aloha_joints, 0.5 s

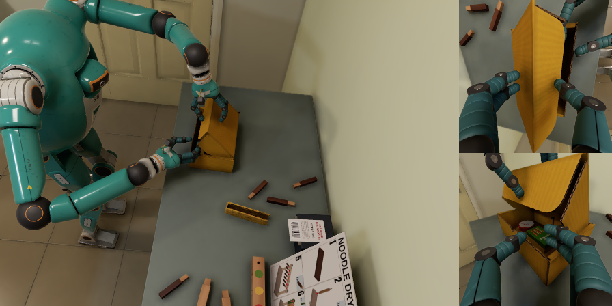R joints 21 56 -25 113 98 -14 44, 504 -150 943, 65 75 -14, 76 -65 2, 29, tips 0 -23 145, 12 21 146, -12 24 147. L joints 95 18 -54 69 66 -91 59, 563 -83 1017, 28 -14 -95, -95 9 -30, 55, tips 0 39 146, 12 -33 147, -12 -33 146. Torso joints 472. Base. Camera 580 -1001 1956, 4 63 -77, 99 5 10
[1.665, 0.316, -0.939, 1.205, 1.151, -1.596, 1.026, 0.44, 0.000, 0.039, 0.146, 0.012, -0.033, 0.147, -0.012, -0.033, 0.146, 0.362, 0.969, -0.429, 1.972, 1.716, -0.253, 0.761, 0.23, 0.000, -0.023, 0.145, 0.012, 0.021, 0.146, -0.012, 0.024, 0.147, 0.472, 0.000, 0.000, 0.000]

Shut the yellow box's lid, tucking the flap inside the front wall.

[1.806, 0.113, -0.880, 0.555, 1.321, -1.675, 0.686, 0.40, 0.000, 0.036, 0.146, 0.012, -0.033, 0.147, -0.012, -0.033, 0.146, 0.352, 0.949, -0.419, 1.954, 1.749, -0.276, 0.741, 0.23, 0.000, -0.023, 0.145, 0.012, 0.027, 0.147, -0.012, 0.020, 0.147, 0.471, 0.000, 0.000, 0.000]
